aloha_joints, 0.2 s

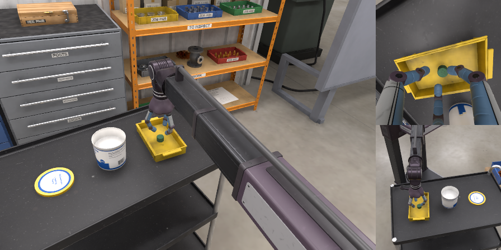R joints 46 174 171 -2 -88 -136, 595 -578 910, 0 -6 -100, 0 100 -6, 41, tips 0 -28 146, 25 14 147, -25 14 147. Torso joints 675. Camera 302 198 1561, 19 -77 -61, -95 -29 7
[0.802, 0.174, 0.171, -0.040, -1.533, -2.372, 0.29, 0.000, -0.028, 0.146, 0.025, 0.014, 0.147, -0.025, 0.014, 0.147, 0.675]

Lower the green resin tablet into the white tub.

[0.801, 0.174, 0.171, -0.040, -1.533, -2.371, 0.29, 0.000, -0.029, 0.146, 0.025, 0.014, 0.147, -0.025, 0.014, 0.147, 0.659]
